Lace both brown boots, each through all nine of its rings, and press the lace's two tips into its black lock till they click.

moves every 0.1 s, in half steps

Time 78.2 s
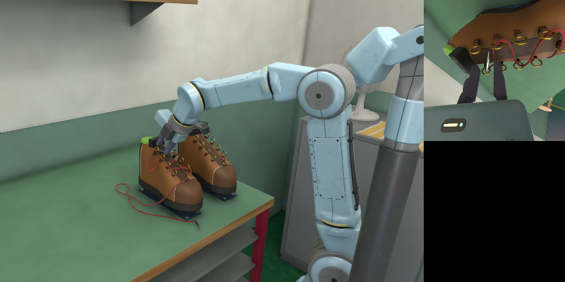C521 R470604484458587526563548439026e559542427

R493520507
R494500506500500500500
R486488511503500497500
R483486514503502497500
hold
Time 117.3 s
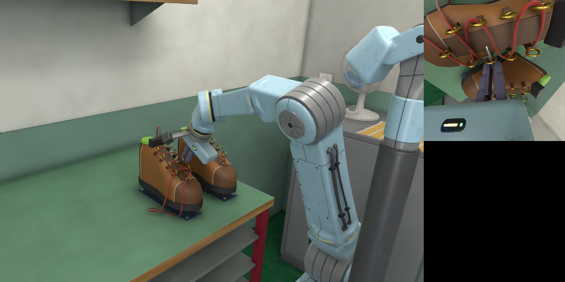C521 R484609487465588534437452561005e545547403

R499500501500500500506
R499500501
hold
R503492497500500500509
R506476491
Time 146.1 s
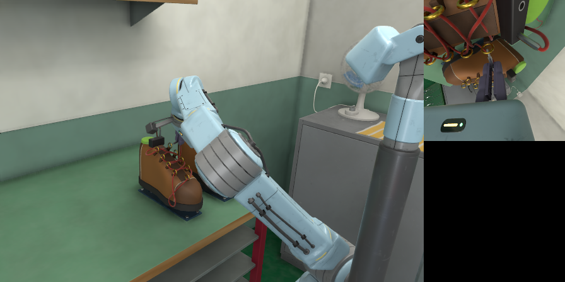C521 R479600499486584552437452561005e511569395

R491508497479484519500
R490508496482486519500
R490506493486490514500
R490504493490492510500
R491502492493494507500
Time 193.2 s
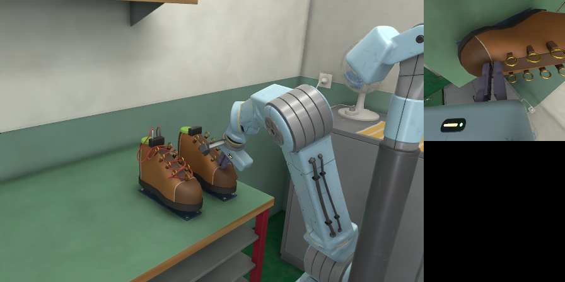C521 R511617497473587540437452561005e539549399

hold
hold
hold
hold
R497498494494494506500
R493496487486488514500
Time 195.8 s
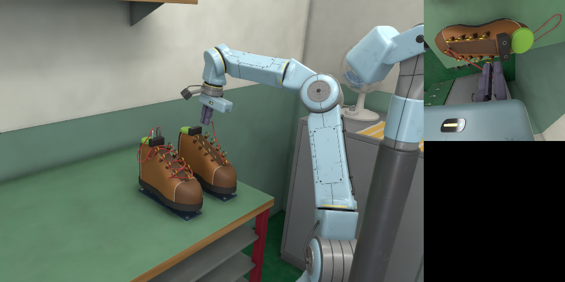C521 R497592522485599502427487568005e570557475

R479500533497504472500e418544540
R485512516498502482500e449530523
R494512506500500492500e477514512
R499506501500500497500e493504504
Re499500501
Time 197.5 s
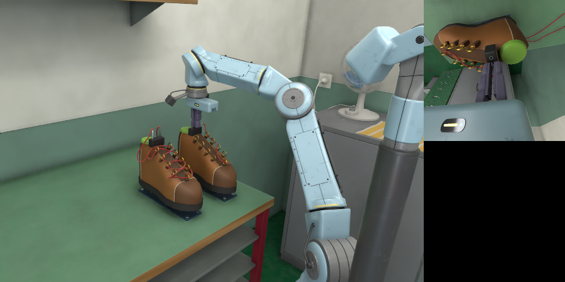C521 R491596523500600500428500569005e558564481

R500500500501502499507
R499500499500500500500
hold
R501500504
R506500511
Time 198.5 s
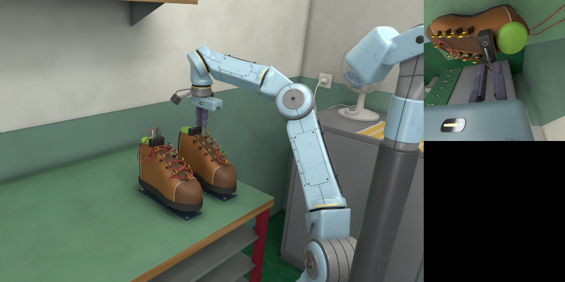C521 R495596528500600500429501570013e559564482

hold
hold
R499500499501500501487
hold
hold
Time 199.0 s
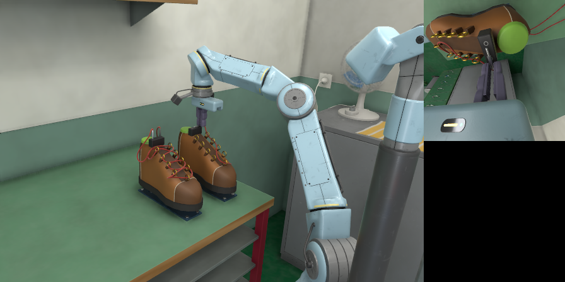C521 R495596528500600500429500570007e560564482

hold
hold
hold
hold
hold
R506486506504496496500
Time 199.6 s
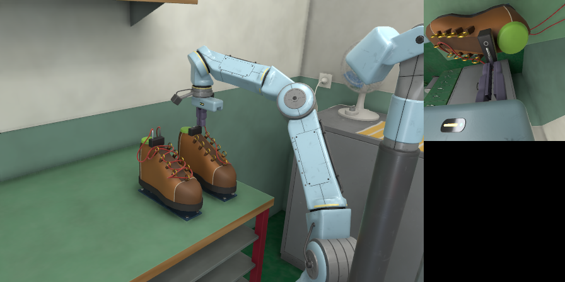C521 R495596528500600500429500570005e560564482

R510472507508490491500
R508464497514468491500
R507462484518442493500
R505464466518422496500
R502470455516410498500
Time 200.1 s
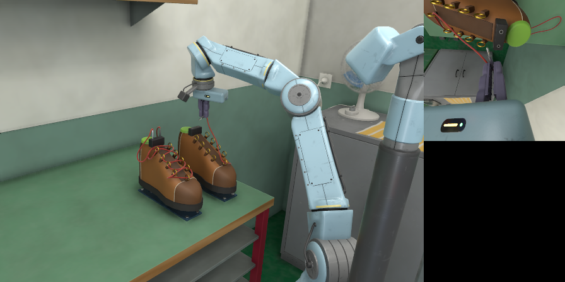C521 R497587525503599515407497536005e562559475

R501472448514402500500
R498472448511402500500
R498472445511402500500
R498476445514402500500
R498482445518402498500
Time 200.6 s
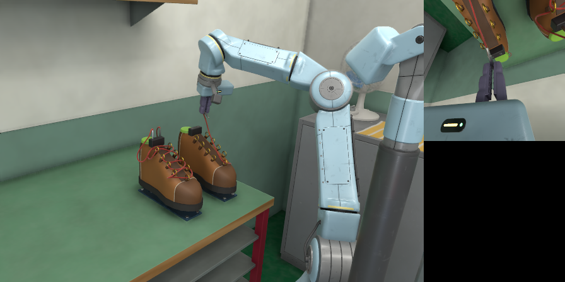C521 R497580510484596522416499445005e577552467

R498490445523404497500
R498500445528404494500
R500506446532404493500e552508509
R498508448534406494500e551516522
R500508446534406494500e547522529
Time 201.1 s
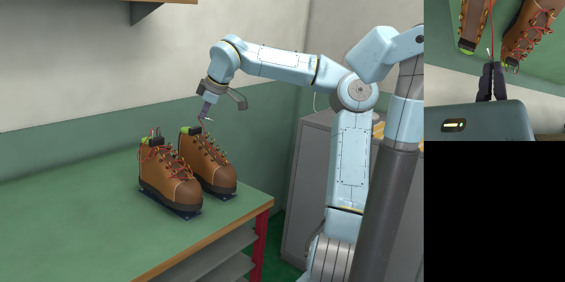C521 R497580495467591526493525403005e591553467

R498508445531410494500e538526535
R498512448531412494500e531532539
R502526460525424497500e529538545
R505544474516438501500e529546553
R510566498503462506500e533554561
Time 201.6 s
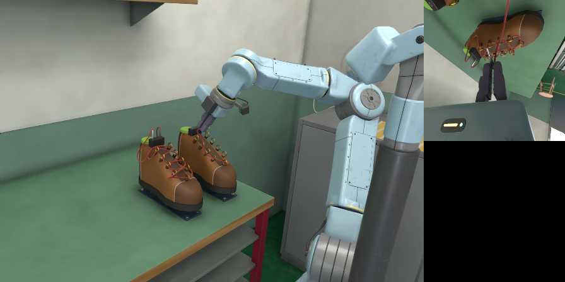C521 R497584484453586520556546431005e600562478

R511586517496482507500e534562562
R513592524492490509500e533566558
R512584525492492509500e532564551
R512560523494496506500
R509536517497498503500
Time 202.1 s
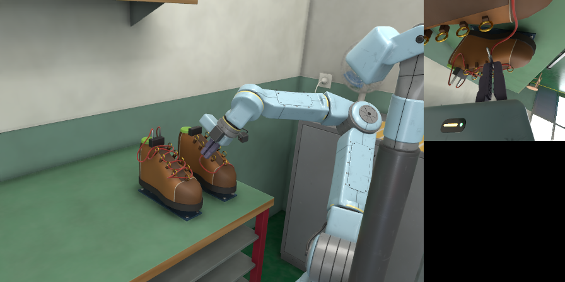C521 R500607489444583508563548439005e608578492

R504516510499500501500
hold
R500500500
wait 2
R500500500
R503502503501502499500
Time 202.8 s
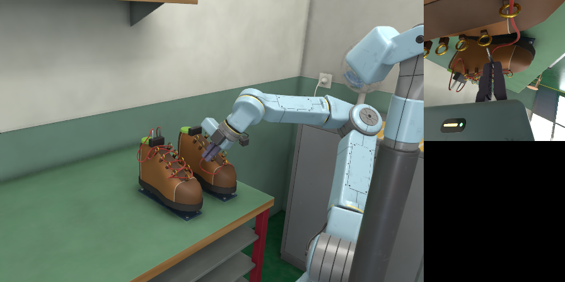C521 R501610490444582507563548439005e609580493

R506504508504502496500
R507504510504504496500
R506506511506506494500
R504508510513510487500
R503510511520514480500
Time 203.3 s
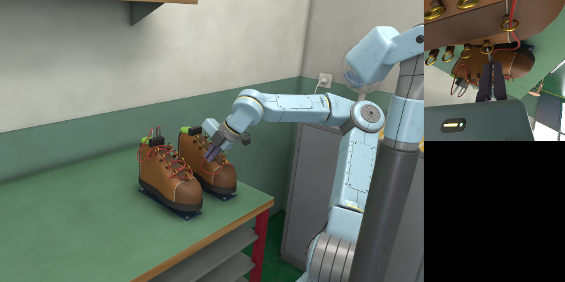C521 R502611493450585515563548438005e608575489

R504508510520516480500e470448459
R506506511518514484500e474460466
R507504510515510487500
R506504508510506490500
R506502508
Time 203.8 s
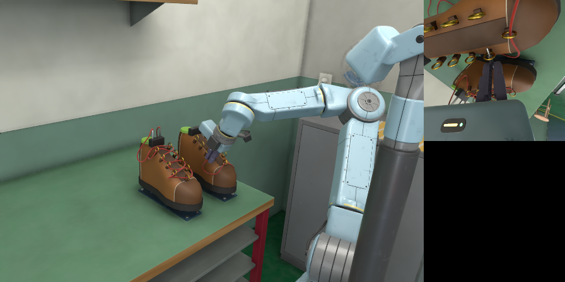C521 R504613496465588533563548439005e602564480

R507500507
R507500507
R504502507
hold
hold
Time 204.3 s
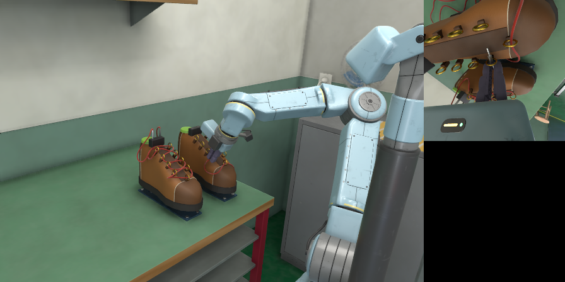C521 R505613497466588533563548439005e603565480

hold
R501500499500500500510
R501500499500500500506
hold
hold
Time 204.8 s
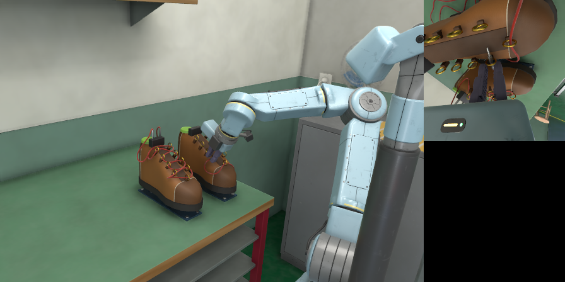C521 R505613497466588533563548439012e604565480

R504494496500500500509
R508480489
R521478493492516511500
R537494514475546529500e557528508
R534516525469546531500
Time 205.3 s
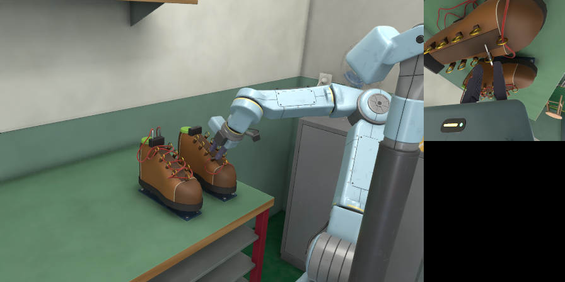C521 R508610496463587533553549431021e610566479

R507532521480522523500
R489532511493504510500
R492518506
R497502503503490497493
R497496506510476493500
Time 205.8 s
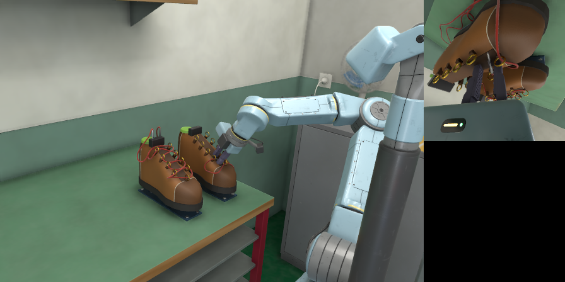C521 R510616500456585528537545419021e614572484

R494494509515466487500
R493492507518462481500e483498506
R493494504515468484486
R497498503507484493500
hold
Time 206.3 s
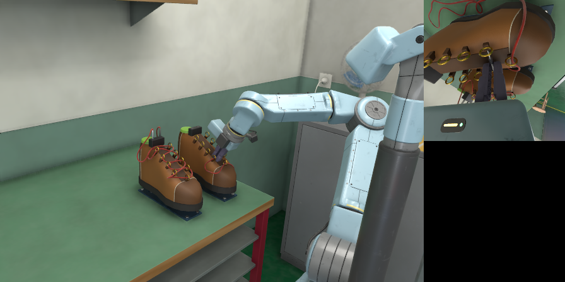C521 R509614502459587526563548439005e611572485

hold
hold
hold
hold
hold
R501494499518514481500e467468482
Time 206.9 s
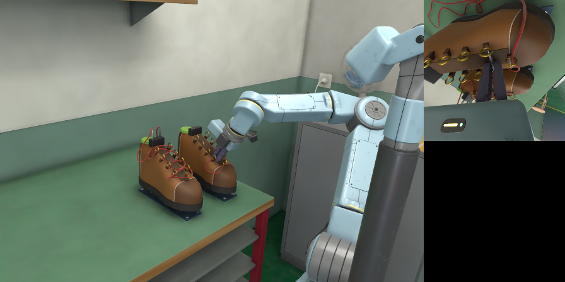C521 R509614502461588528562548438005e611572485

R503490497536528466500e432438461
R501490496541530461500e419426443
R506492500536526466500e422428429
R507490501532522470500e427438426
R510488501528520474500
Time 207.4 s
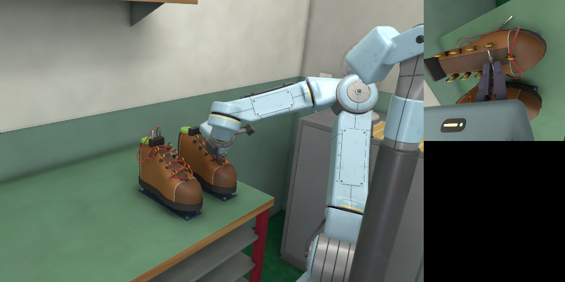C521 R510612502500579562563548439005e591555470

R508480500514512486500
R508466500501510499500
R510448507487536518500
R506434514475564537500e501500501
R492442526468578547500e487510524
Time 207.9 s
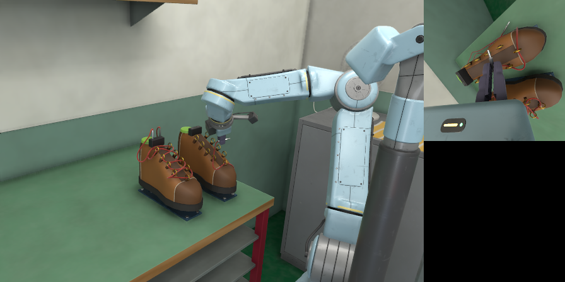C521 R512599504508585552528548417005e588550463

R476460533465580547500e473518538
R462470536465582547500e468524547
R459472539466586548500e469530554
R459476539469584546500
R461478537471584541500
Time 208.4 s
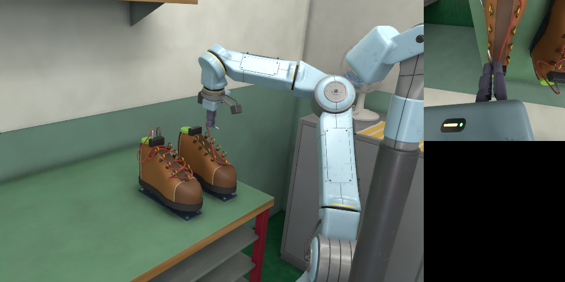C521 R502591514494598519442512419005e580557475

R471486536475586529500
R481492534478592517500
R488498533480594506500
R493502533482594502500
R493502530480596500500
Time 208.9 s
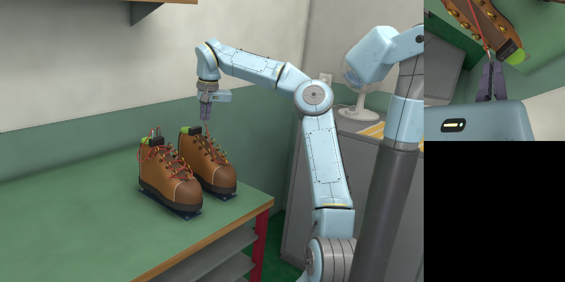C521 R498589522493600506401494485005e569561481

R493502530479596502500
R490504530480596500500
R492508528479594499500
R493516513484568499500
R493526499492538500500
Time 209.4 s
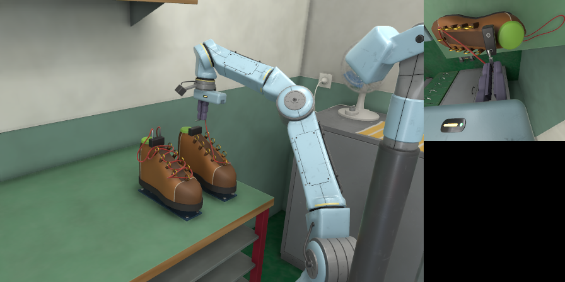C521 R496592529493599492425500566005e560567485

R494526492497518503500
R496520490e518506510
R499510493500500500500e510504507
hold
hold
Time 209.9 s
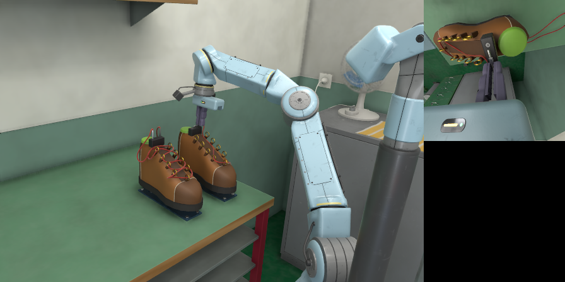C521 R495596527492599492429500570005e563568487

hold
hold
R500500500500500500510
R500500500500500500507
hold
hold
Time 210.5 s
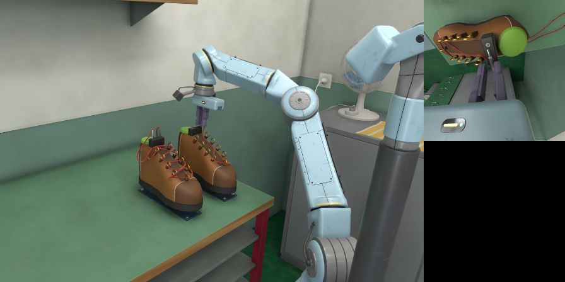C521 R495596527492599492429500570013e563568487

R503500503506500494500
R507502510514500486500
R506502508514500486500
R504502504507500493500
R503502500
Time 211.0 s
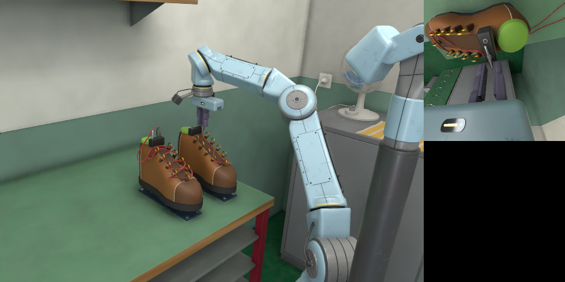C521 R496596528500600500429500570013e561566485

hold
hold
R500500500500500500487
hold
hold
hold
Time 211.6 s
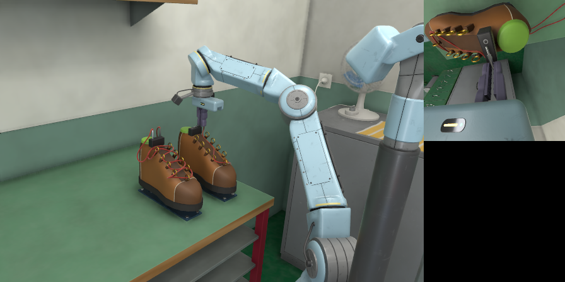C521 R496596528500600500429500570005e561566485

hold
hold
hold
hold
R507486507506500497500
R519470515513502496500
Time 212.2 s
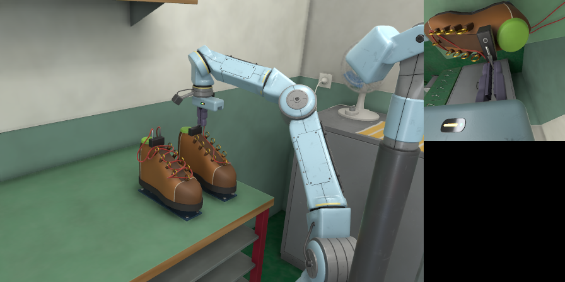C521 R496596529501600500429500570005e561566484

R537460519525504500500
R557462522537504508500
R568474514538504512500e596452445
R565494505533504512500e588448427
R562506499528504514500e574448413
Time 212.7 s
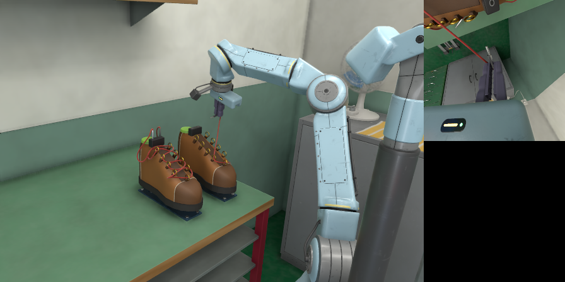C521 R511588533496595531432475569005e579555472

R562516497527502512500e557452405
R558524495524502510500e534460402
R549528487521502507500e516464401
R531536471518502504500e499470409
R507546459516504501500e481476422
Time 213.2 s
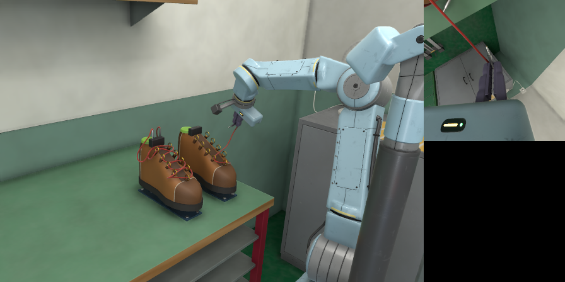C521 R525595529490585551437454563005e587544446

R483550449510504498500
R467542451504502499500
R469532466501500499500
R479520482501500499500
hold
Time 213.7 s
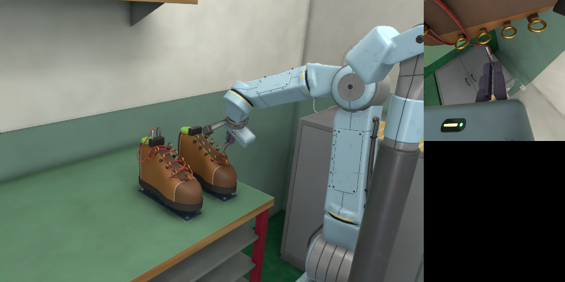C521 R519605519492582556438452562005e580541437

R497502497
R500500500
hold
hold
R499500499499500501500
R494502497496496504500
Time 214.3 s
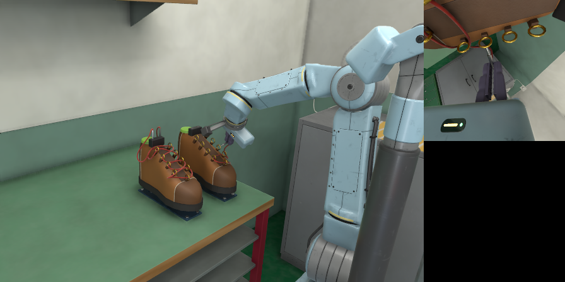C521 R518606519491583556438452562005e580541437

R490506496493494507500
R490510496487490513500
R489510497482486519500
R491508497480486520500
R490508496482486516500
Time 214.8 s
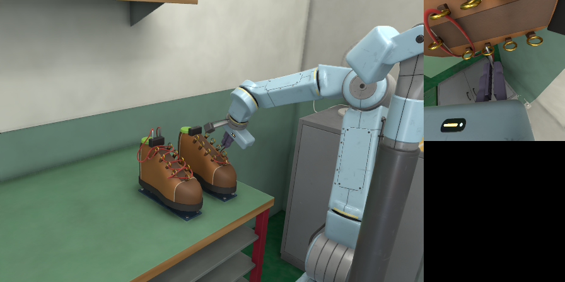C521 R515608518474587542438452562005e590544446

R489506494485488513500
R489504494489492511500
R491502492494494506500
R493502493
R493502493
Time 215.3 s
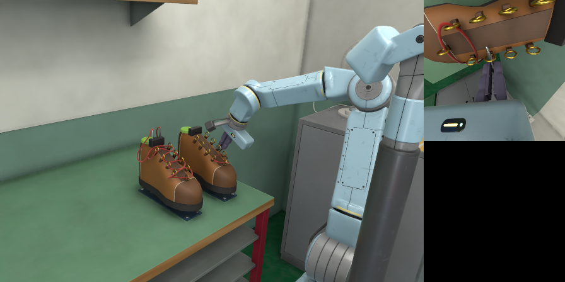C521 R513609516466588534437452561005e595547453

R494500494
R496500496
hold
hold
R501500501500500500510
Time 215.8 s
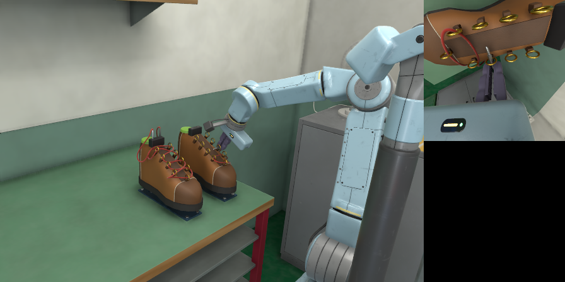C521 R512609515466588534437452561005e595547453

R500500500500500500506
R499500501
hold
R500500500500500500509
R504488496
